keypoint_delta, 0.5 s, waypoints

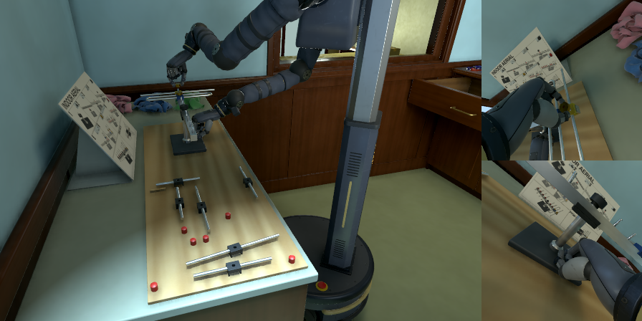R -178 508 1152, -34 93 -11, -90 -36 -25, 0, tips 34 68 98, 20 42 63, 5 40 64, -10 37 58, -22 37 54. L -266 328 1329, 0 100 0, 90 0 43, 8, tips 15 -31 124, 15 -64 125, 6 -45 63, -10 -43 56, -22 -42 51. Base. Camera 1298, 0 46 89, 100 1 0

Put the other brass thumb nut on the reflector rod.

R501514501503501506503502506t499492507i500499501m500500500r500500501l500500501 L497507500495500495510500502t501484495i502515496r500500500l500500500 B500500500
